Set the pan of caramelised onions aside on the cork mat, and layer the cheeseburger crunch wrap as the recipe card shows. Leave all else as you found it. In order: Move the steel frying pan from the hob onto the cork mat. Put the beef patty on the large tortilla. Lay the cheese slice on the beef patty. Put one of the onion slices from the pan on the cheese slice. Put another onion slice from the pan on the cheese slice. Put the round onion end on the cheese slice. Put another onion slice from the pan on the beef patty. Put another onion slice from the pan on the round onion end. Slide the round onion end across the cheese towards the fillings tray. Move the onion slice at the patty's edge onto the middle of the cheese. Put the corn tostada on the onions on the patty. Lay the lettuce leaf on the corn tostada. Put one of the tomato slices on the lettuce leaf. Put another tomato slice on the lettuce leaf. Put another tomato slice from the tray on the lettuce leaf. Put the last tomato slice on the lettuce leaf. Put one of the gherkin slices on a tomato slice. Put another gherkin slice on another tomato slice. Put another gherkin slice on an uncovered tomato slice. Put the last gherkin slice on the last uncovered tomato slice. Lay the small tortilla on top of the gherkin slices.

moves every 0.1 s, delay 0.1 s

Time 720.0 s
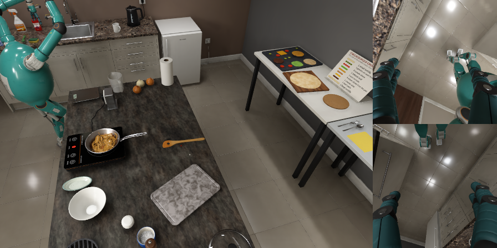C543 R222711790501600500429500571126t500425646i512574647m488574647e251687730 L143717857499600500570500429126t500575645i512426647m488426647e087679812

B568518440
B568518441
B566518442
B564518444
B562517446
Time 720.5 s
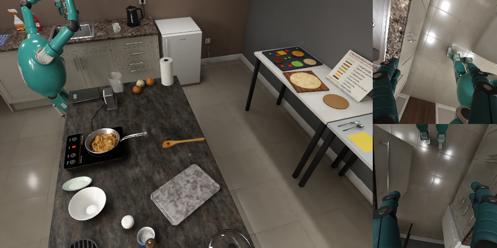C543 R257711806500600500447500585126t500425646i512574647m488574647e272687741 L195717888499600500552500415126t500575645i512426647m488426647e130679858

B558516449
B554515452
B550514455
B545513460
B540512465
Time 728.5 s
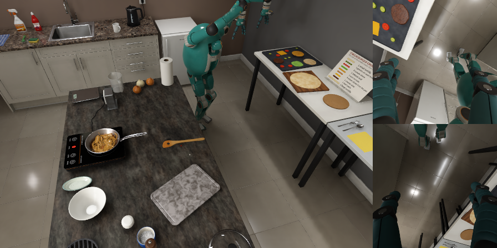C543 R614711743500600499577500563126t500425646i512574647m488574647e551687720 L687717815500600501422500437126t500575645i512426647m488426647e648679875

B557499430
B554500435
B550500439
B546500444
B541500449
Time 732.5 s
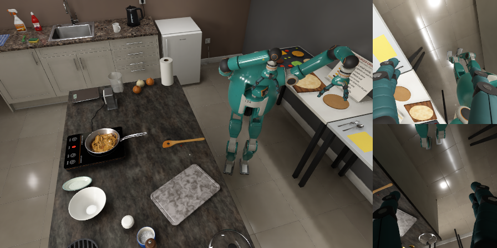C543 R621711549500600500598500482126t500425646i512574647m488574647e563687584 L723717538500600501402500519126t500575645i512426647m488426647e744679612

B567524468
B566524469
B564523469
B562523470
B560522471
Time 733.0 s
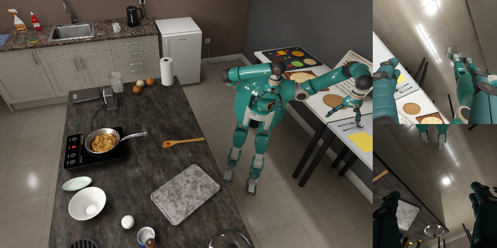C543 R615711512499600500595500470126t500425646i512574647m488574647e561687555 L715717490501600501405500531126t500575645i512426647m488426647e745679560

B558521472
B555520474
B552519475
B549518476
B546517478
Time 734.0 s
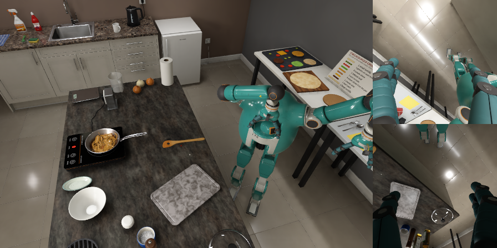C543 R597711462500600500588500453126t500425646i512574647m488574647e553687512 L692717422501600501412500547126t500575645i512426647m488426647e734679484

B524509489
B519507491
B515505493
B510504495
B506503497
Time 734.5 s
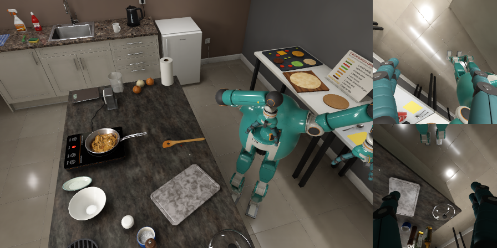C543 R593711452500600500587500450126t500425646i512574647m488574647e549687503 L686717408501600500414500550126t500575645i512426647m488426647e729679467

hold
hold
hold
hold
hold
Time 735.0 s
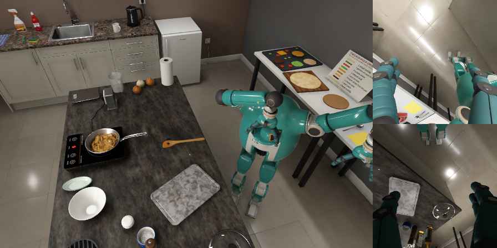C543 R593711452499600500586500450126t500425646i512574647m488574647e549687501 L686717408501600500414500551126t500575645i512426647m488426647e729679465

hold
hold
hold
hold
R496502498
R489505495499500501500
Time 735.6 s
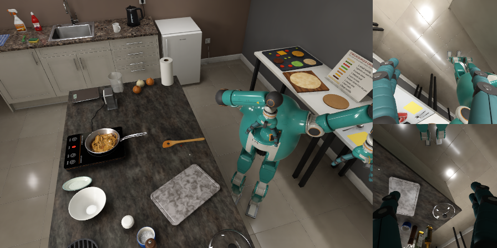C543 R593711451499600500587500450126t500425646i512574647m488574647e549687501 L686717407501600500414500551126t500575645i512426647m488426647e729679465

R479508492497499501500
R468512489496499502500e481515502
R457516487496499503500e476521503
R448521486495499504500e472524506
R439525487494499506500e468527511
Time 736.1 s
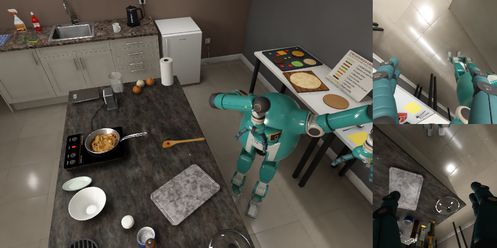C543 R572719445495600493587501451126t500425646i512574647m488574647e538696503 L686717407501600500414500551126t500575645i512426647m488426647e729679465

R431528491495499508500e466530514
R423532495496500510500e465533518
R417535501496500513500e465535523
R413535510498500516500e467535529
R410536520501501518500e469536533
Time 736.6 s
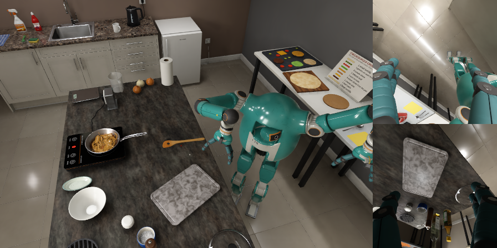C543 R528737444474596486586516452126t500425646i512574647m488574647e519714515 L686717407500600500414500551126t500575645i512426647m488426647e729679465

R410534529503501519500e472535537
R413531537506501521500e475532540
R417525546509501522500e480528543
R424520552511501522500e484525543
R433511555513502522500e488519544
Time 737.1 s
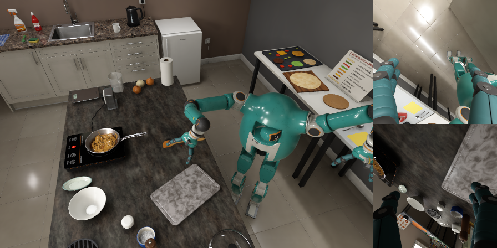C543 R485752464443582496574549455126t500425646i512574647m488574647e508729532 L686717407501600500414500551126t500575645i512426647m488426647e729679465

R443508556515502521500e491515540
R451500555516502520500e494511539
R460494551517501518500e497507535
R470491545516501516500e499504530
R478491538514502514500e500502525
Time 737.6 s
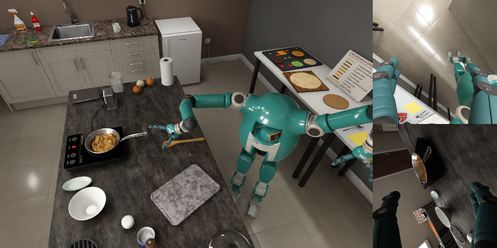C543 R455751497416551520546585476126t500425646i512574647m488574647e503737558 L686717407500600500414500551126t500575645i512426647m488426647e729679465

R483491531512502511500e501501520
R488491523510501508500e501500515
R493494515507501506500e501500510
R497498507e500501504
R499498502501500501500
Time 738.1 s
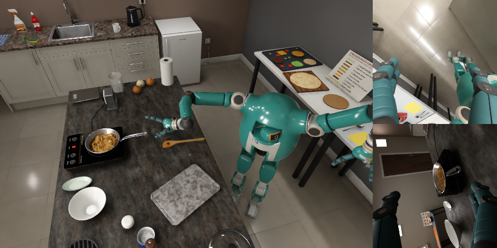C543 R449747508410535528533594489126t500425646i512574647m488574647e503737565 L686717407501600500414500551126t500575645i512426647m488426647e729679465

hold
hold
hold
R501507503500498503500t500506500i500494500m500494500 L498501499
R500514506501495506500t500512500i500488500m500488500 L496502498499500501500
R499517508501493508500t500511500i500489500m500489500 L494503497498500501500
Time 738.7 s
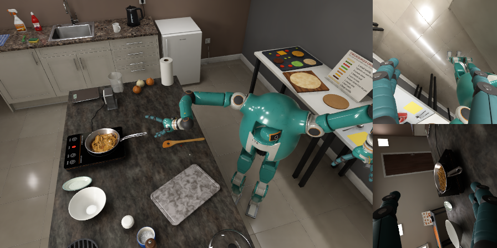C543 R449748509409533527531595490126t500426646i512572647m488572647e504737567 L686717407501600500414500551126t500575645i512426647m488426647e729679465

R500518509501493509500t500509499i500490499m500490499 L493503497498500501500
R500519509501493508500t500507500i500489500m500489500 L492504496498500501500
R500519508501493508500t500506500i500489500m500489500 L490505495498500502500
R500519508501493509500t500506500i500488500m500488500 L490505495497500502500e500502496
R500519508502493509500t500507500i500489500m500489500 L489505495497500502500e501505493
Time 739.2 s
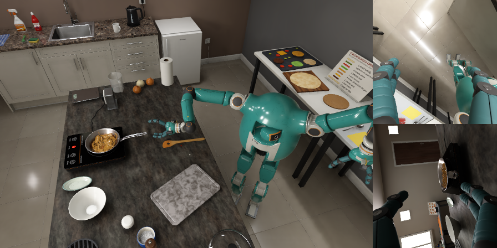C543 R449758513402515513515599496093t500443646i512552647m488552647e506736580 L681720405498600496414500551126t500575645i512426647m488426647e728679463

R499518508502493508500t500507500i500489500m500489500 L488505494497500502500e500504494
R498518508501493508500t500508500i500488500m500488500 L487507493497500502500
R497515508501493508500t500509500i500488500m500488500 L487506494496500502500
R497516507502493508500t500509500i500488500m500488500 L487506494496500502500e498502496
R495513506501494508500t500509500i500489500m500489500 L487505494496500502500e499505492
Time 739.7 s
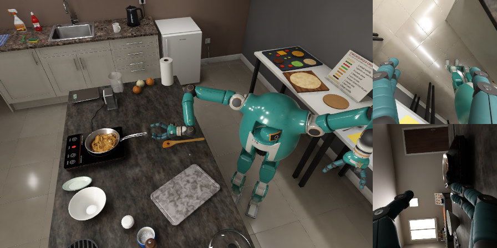C543 R448767517400500501500600500067t500453646i512537647m488537647e507737585 L675723402495599490414500551126t500575645i512426647m488426647e727680462

R492512505501495506500t500509500i500495500m500495500 L487506493497500502500
R489510503500497504500t500512500i500496500m500496500 L487506493497500503500
R487510503500499501500t500512500 L487507493497500502500
R484507502t500504499i500495499m500495499 L487506494496500502500
R483504500t500512496i500489497m500489497 L487506494496500502500e498502496
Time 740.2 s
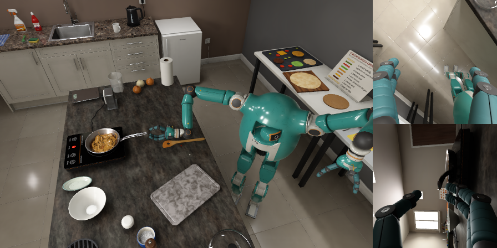C543 R443773519401491494491600501042t500468646i512527647m488527647e508739587 L667726398491598484414500551126t500575645i512426647m488426647e725681459

R483502499t500503500i500500499m500500499 L488506494497500502500e499505493
R484501498i500503501m500503501 L488506493497500503500e498504494
R484501498 L487506493496500503500
R484502499 L487506494496500502500
R485501500i500501500m500501500 L487505494497500502500
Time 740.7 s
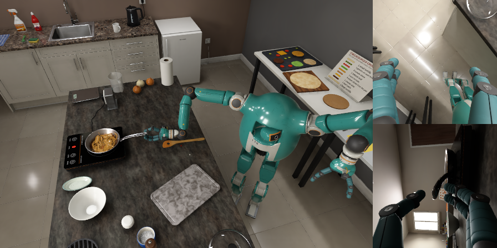C543 R434775519401491494491600501035t500473646i512525646m488525646e507742585 L660730394487597478414500551126t500575645i512426647m488426647e723682456

R487503500 L488506494497500502500e496502495
R488503499 L488506494497500502500e498504494
R487502499 L489506494497500502500e498504494
R487502499 L490504495497500502500
R487504499 L492504496497500501500
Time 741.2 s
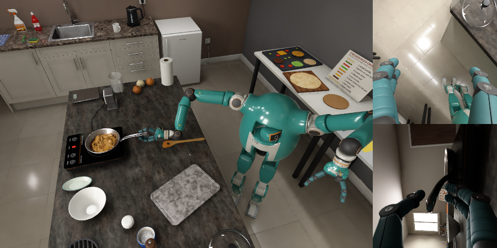C543 R425776519401491494491600501036t500473646i512526647m488526647e507745583 L653733390483594471414500551126t500575645i512426647m488426647e720683454

R487503499 L493504497498500501500
R487502500 L494503497499500501500
R488502499 L495502497499500501500
R489502499 L496502498499500501500
L498502499499500501500
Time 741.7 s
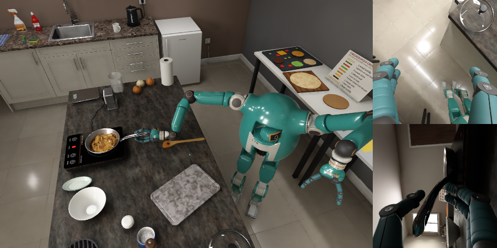C543 R418777518401491494491600501036t500473646i512526647m488526647e506748580 L649734388481593468414500551126t500575645i512426647m488426647e719682453

hold
R500500500
hold
Rt500505500i500496500m500496500
R500500501i500495500m500495500
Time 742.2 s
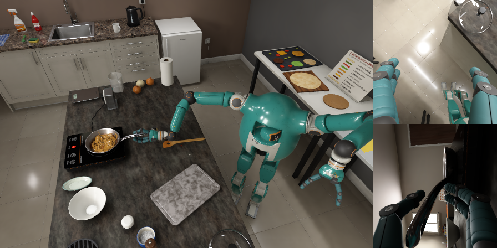C543 R417777518401491494491600501035t500473646i512526647m488526647e506748580 L649735388481593468414500551126t500575645i512426647m488426647e719682453

Rt500506500i500495500m500495500
R500500501t500506500i500495500m500495500
Rt500505500i500495500m500495500
Rt500505500i500495500m500495500
Rt500505500i500495500m500495500
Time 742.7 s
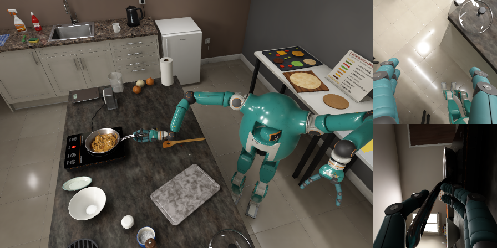C543 R417777518401491494491600501018t500483646i512518647m488518647e507748580 L649735388481593468414500551126t500575645i512426647m488426647e719682453

Rt500505500i500495500m500495500
Rt500505500i500495500m500495500
Rt500505500i500495500m500495500
Rt500501500i500495500m500495500
Ri500495500m500498500
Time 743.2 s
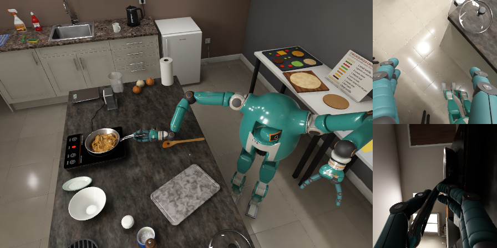C543 R417777518401491494491600501007t500488646i512511647m488512647e506748580 L649735388481593468414500551126t500575645i512426647m488426647e719682453

Ri500495500m500500499
Rt500500499i500495500
Rt500515494i500492496m500489496
Rt500525487i500485491m500481492
Rt500523488i500486492m500483493
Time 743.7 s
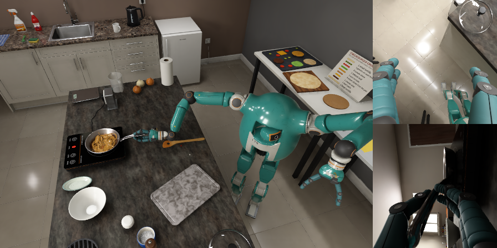C543 R417777518401491494491600501003t500488646i512507647m488510646e506748580 L649735388481593468414500551126t500575645i512426647m488426647e719682453

Rt500524487i500483491m500482492
hold
Rt500518491i500487494m500486494
Rt500506497i500496498m500495498
Rt500499500i500501500m500501500
Rt500498500i500502500m500502500
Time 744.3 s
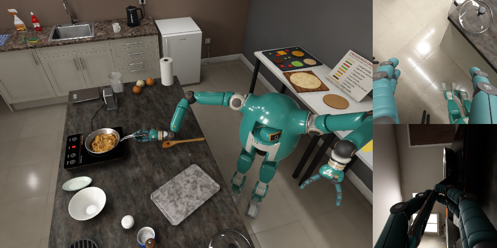C543 R417777518401492494492600502003t500488646i512507646m488510646e506747580 L649735388481593468414500551126t500575645i512426647m488426647e719682453

Rt500497500i500504500m500503500
Rt500497500i500504500m500504500
hold
Ri500504500m500501500
Rm500501500
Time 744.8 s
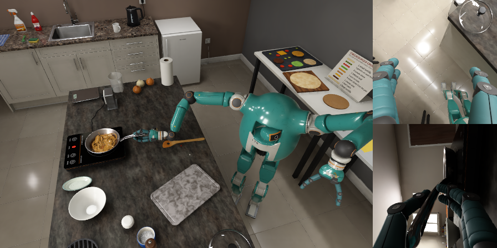C543 R417777518401491494491600501012t500484646i512512646m488514646e507748580 L649735388481593468414500551126t500575645i512426647m488426647e719682453

hold
hold
R500500499
R500500498
hold
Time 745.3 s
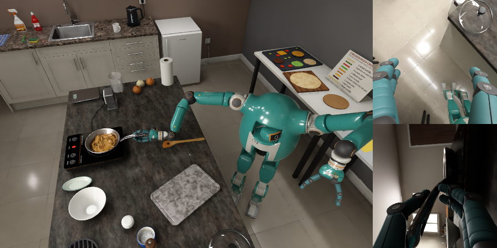C543 R417777518401491494491600501013t500484646i512514646m488515646e506748580 L649735388481593468414500551126t500575645i512426647m488426647e719682453

R500500499
Ri500501500
hold
Rt500505499i500497500m500497500
Rt500506499i500496500m500496500
Rt500506500
Rt500499500i500496500m500496500
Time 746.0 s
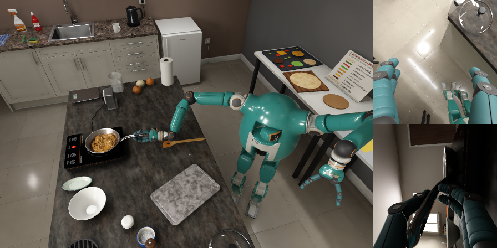C543 R417777518401491494491600501008t500488645i512512646m488512646e506748580 L649735388481593468414500551126t500575645i512426647m488426647e719682453

Rt500499500i500496500m500496500
Ri500495500m500496500
Ri500501500m500498500
Rt500514494i500492496m500492496
Rt500526486i500483491m500483491
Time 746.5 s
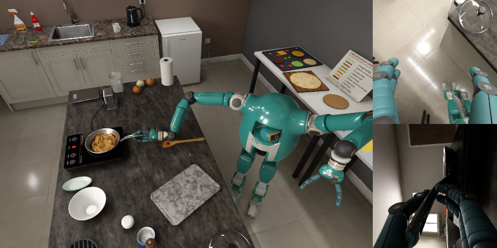C543 R417778518401491494491600501006t500486646i512510647m488509647e506748580 L649735388481593468414500551126t500575645i512426647m488426647e719682453

Rt500533479i500475486m500476486
Rt500531480
hold
Rm500476487
hold
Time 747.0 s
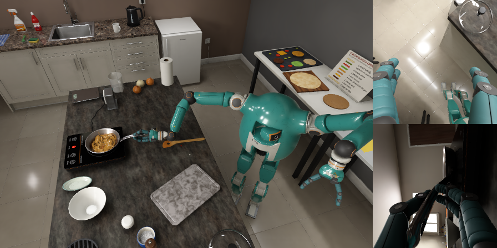C543 R417777518401492494492600501002t500489645i512508646m488508646e506748580 L649735388481593468414500551126t500575645i512426647m488426647e719682453

hold
R501490500499500503500
R501481500499500506500
R503475499499500507500 L500499500
R508475497500500508500
R518477493499497509500t500528482i500471485m500471485
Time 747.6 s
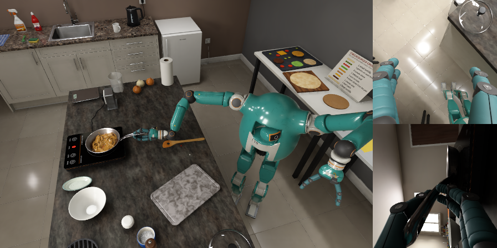C543 R418773517401490493490599501004t500491645i512511646m488511647e506745581 L648735388481593468414500550126t500575645i512426647m488426647e719682453

R529482489499494508500i500470484m500469483
R539488485499492506500
R545493482499492506500
R548494480499491506500
R548494480499491506500
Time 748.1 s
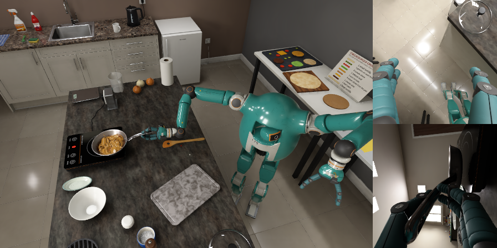C543 R435766510402487483487599499004t500491644i512512647m488512647e507739585 L648734388481593468414500551126t500575645i512426647m488426647e719682453

R548494480498491506500e499502497
R548495481498491506500e499507496
R548494479498491506500e498512495 L501501500
R548495478498491506500
R546496476498491506500
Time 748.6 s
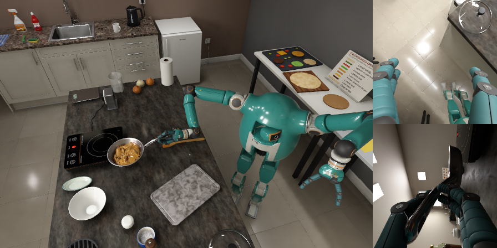C543 R462764499407488466488599496004t500491644i512512647m488512647e507738585 L648734388481593468414500551126t500575645i512426647m488426647e719682453

R546494475497491506500
R546494474497492506500
R545496473497492506500
R543496471497491506500t500526483i500469483
R543496470497490506500e501528474
